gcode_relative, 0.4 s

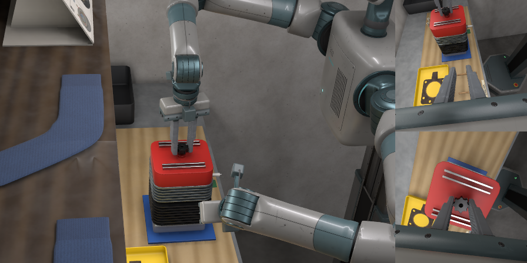R 542 -3 278, 0 -1 -100, -98 -20 0, 35. L 502 323 326, 0 -71 -71, -100 0 0, 24. Base. Camera 796 1455 1394, -16 -80 -58, -99 15 6

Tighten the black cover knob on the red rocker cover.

T1 G91 G1 X-1.0 Y0.8 Z-1.0 A0.4 B0.0 C23.3 S44.6
